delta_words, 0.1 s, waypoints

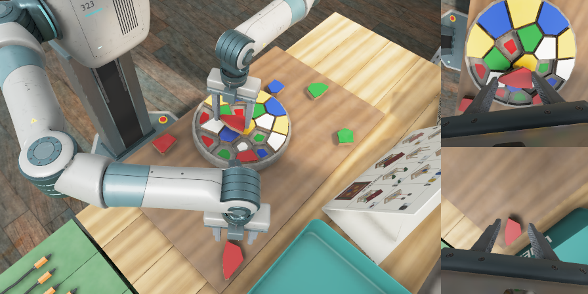R 32 791 250, 0 100 1, 100 0 -10, 65. L 34 778 588, 0 100 1, 95 0 -32, 80. Base. Camera 879, 0 84 54, 100 0 0

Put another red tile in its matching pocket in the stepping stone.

R left 2 down 14 near 42 ccw 7 L left 71 down 7 near 28 cw 21 close 10 B500500500
